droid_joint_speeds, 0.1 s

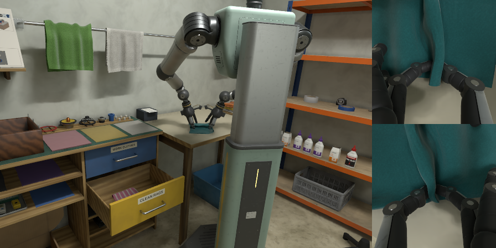R joints 25 5 -22 64 -58 -57 89, 567 -26 778, 15 32 -94, 97 -22 8, 0, tips 0 -11 143, 23 87 142, 0 7 144, -23 88 141. L joints 51 20 -70 52 -63 -11 95, 575 90 778, -1 -36 -93, -98 20 -7, 1, tips 0 11 143, 23 -78 145, 0 -8 144, -23 -84 143. Torso joints 850. Base. Camera -1007 502 1286, 93 -21 -29, -20 -98 6

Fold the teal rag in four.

[-0.01, 0.01, 0.02, 0.14, -0.14, -0.10, 0.05, 1.00, 0.000, 0.000, 0.000, 0.000, 0.000, 0.000, 0.000, -0.011, 0.004, 0.000, 0.000, 0.000, -0.07, 0.16, 0.08, 0.37, 0.03, -0.17, 0.20, 1.00, 0.000, 0.000, 0.000, 0.000, 0.000, 0.000, 0.000, 0.000, 0.000, 0.000, 0.000, 0.000, 0.001, 0.000, 0.000, 0.00]
